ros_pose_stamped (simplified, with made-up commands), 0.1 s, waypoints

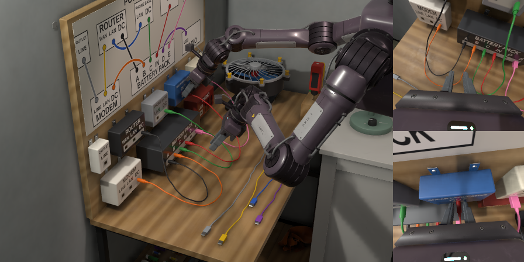R 754 -37 200, 54 8 -84, 14 -99 0, 21. L 532 140 145, 51 26 -82, 44 -90 0, 21. Base. Camera -267 1436 1085, 48 -72 -50, -83 -55 -1
right_pose: {position: {x: 0.7539, y: -0.0370, z: 0.2001}, orientation: {x: -0.956, y: -0.066, z: -0.285, w: 0.020}}
right_gripper: {position: 0.0211}
left_pose: {position: {x: 0.5320, y: 0.1400, z: 0.1446}, orientation: {x: -0.929, y: -0.215, z: -0.293, w: 0.070}}
left_gripper: {position: 0.0212}
base: {forward: 0.0000, left: 0.0000, turn_left: 0.000}

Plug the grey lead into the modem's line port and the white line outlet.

right_pose: {position: {x: 0.7535, y: -0.0377, z: 0.1999}, orientation: {x: -0.956, y: -0.071, z: -0.284, w: 0.021}}
left_pose: {position: {x: 0.5321, y: 0.1396, z: 0.1446}, orientation: {x: -0.930, y: -0.211, z: -0.293, w: 0.065}}
base: {forward: -0.0001, left: 0.0002, turn_left: -0.001}
